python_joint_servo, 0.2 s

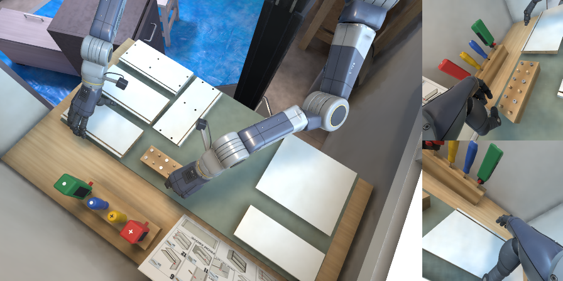R joints 49 67 -97 65 55 -37 30, 636 -282 82, 4 5 -100, 100 0 4, 96, tips 15 -26 115, 21 121 114, 4 122 115, -12 122 112, -29 118 91. L joints 15 53 -53 58 42 -58 -6, 648 77 114, 0 0 -100, -85 53 0, 10, tips 18 -30 106, 18 -65 108, 6 -43 74, -10 -40 66, -21 -39 60. Torso joints 681. Base. Camera 749 179 840, -33 -14 -93, -56 83 7
right.servo_j([0.860, 1.168, -1.698, 1.129, 0.968, -0.643, 0.527])
right.gripper.move(0.096)
right.move_thumb(0.015, -0.026, 0.115)
right.move_index(0.021, 0.121, 0.114)
right.move_middle(0.004, 0.122, 0.115)
right.move_ring(-0.012, 0.122, 0.112)
right.move_little(-0.029, 0.118, 0.091)
left.servo_j([0.267, 0.924, -0.922, 1.008, 0.741, -1.019, -0.096])
left.gripper.move(0.010)
left.move_thumb(0.018, -0.030, 0.106)
left.move_index(0.018, -0.065, 0.108)
left.move_middle(0.006, -0.043, 0.074)
left.move_ring(-0.010, -0.040, 0.066)
left.move_little(-0.021, -0.039, 0.060)
torso.move(0.681)
base.move(0.000, 0.000, 0.000)

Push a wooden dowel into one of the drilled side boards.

right.move_thumb(0.015, -0.028, 0.113)
right.move_little(-0.029, 0.119, 0.090)
left.servo_j([0.251, 0.915, -0.919, 0.966, 0.741, -0.981, -0.114])
left.gripper.move(0.009)
left.move_thumb(0.018, -0.029, 0.106)
left.move_index(0.017, -0.064, 0.108)
left.move_middle(0.007, -0.044, 0.075)
